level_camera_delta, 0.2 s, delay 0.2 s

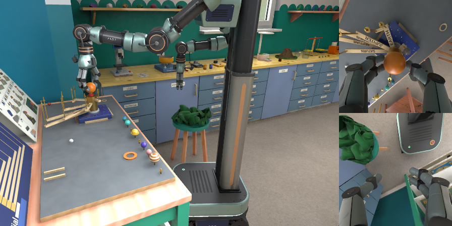R 70 431 1473, 0 100 3, -10 3 -99, 60, tips 0 -39 146, 12 38 146, -12 38 146. L -360 315 1052, 0 100 0, 44 0 90, 43, tips 0 30 145, 12 -31 147, -12 -29 147. Base. Camera 477, 0 39 92, 100 -1 0

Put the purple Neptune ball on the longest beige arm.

R500500500500500500501t500500500i500501500m500501500 L500498501500501500507t500504500i500498500m500496500 B500500500
